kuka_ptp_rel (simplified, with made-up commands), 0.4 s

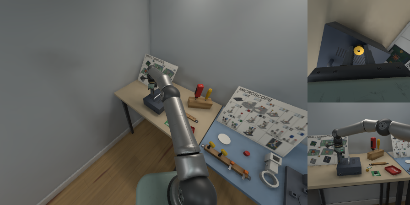R joints -3 71 17 35 -16 76 -61, 761 97 92, 0 0 -100, 96 -28 0, 25. Torso joints 587. Head -5 46. Camera 13 143 740, 69 -6 -72, -8 -100 0

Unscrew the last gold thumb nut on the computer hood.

PTP_REL {A1 2.72, A2 0.90, A3 9.49, A4 0.21, A5 -8.96, A6 0.82, A7 -48.87}
GRIP(14.8)
